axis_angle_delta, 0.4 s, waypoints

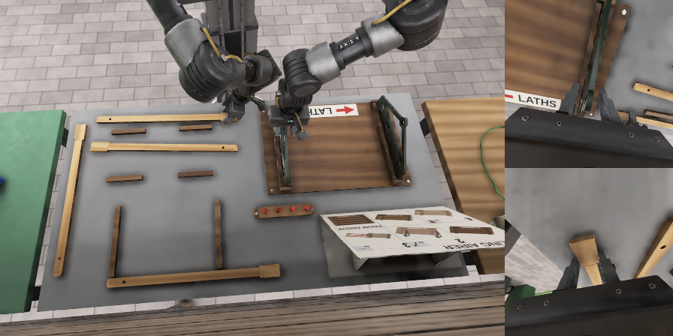R 272 -98 18, -8 -41 -91, 98 -20 1, 35. L 437 64 128, 0 0 -100, -16 -99 0, 36. Base. Camera 828 -149 920, -35 10 -93, 23 97 2

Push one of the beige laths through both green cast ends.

right position: 0.1 -0.1 0.6; rotation: 0.87 -0.45 0.18 0.1; gripper: 0.0
left position: -0.1 0.4 5.5; rotation: -0.58 -0.81 -0.06 0.6
base: 0.0 0.0 0.0
